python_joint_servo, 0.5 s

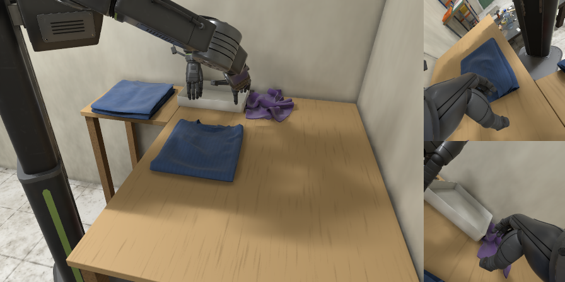R joints 63 22 -103 67 36 -5 40, 593 -4 128, 21 23 -95, 63 71 31, 54, tips 13 6 104, 18 73 106, 3 73 105, -11 73 102, -23 75 92. L joints 65 34 -98 85 92 -58 -70, 455 118 127, 12 24 -96, 43 86 27, 55, tips 12 -5 105, 18 -73 105, 3 -73 105, -10 -74 102, -23 -76 91. Torso joints 904. Base. Camera -7 -906 612, 40 74 -54, 88 -47 0
right.servo_j([1.097, 0.387, -1.806, 1.166, 0.630, -0.088, 0.691])
right.gripper.move(0.054)
right.move_thumb(0.013, 0.006, 0.104)
right.move_index(0.018, 0.073, 0.106)
right.move_middle(0.003, 0.073, 0.105)
right.move_ring(-0.011, 0.073, 0.102)
right.move_little(-0.023, 0.075, 0.092)
left.servo_j([1.140, 0.596, -1.714, 1.483, 1.604, -1.008, -1.225])
left.gripper.move(0.055)
left.move_thumb(0.012, -0.005, 0.105)
left.move_index(0.018, -0.073, 0.105)
left.move_middle(0.003, -0.073, 0.105)
left.move_ring(-0.010, -0.074, 0.102)
left.move_little(-0.023, -0.076, 0.091)
torso.move(0.904)
base.move(0.000, 0.000, 0.000)

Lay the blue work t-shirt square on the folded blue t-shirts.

right.servo_j([1.130, 0.409, -1.854, 1.207, 0.660, -0.111, 0.702])
right.gripper.move(0.057)
right.move_thumb(0.013, 0.005, 0.104)
right.move_index(0.018, 0.074, 0.106)
right.move_middle(0.004, 0.074, 0.105)
right.move_ring(-0.011, 0.074, 0.102)
right.move_little(-0.023, 0.076, 0.092)
left.servo_j([1.138, 0.634, -1.732, 1.570, 1.510, -0.885, -0.851])
left.gripper.move(0.059)
left.move_thumb(0.012, -0.003, 0.105)
left.move_index(0.018, -0.075, 0.105)
left.move_middle(0.003, -0.075, 0.105)
left.move_ring(-0.010, -0.075, 0.102)
left.move_little(-0.023, -0.077, 0.091)
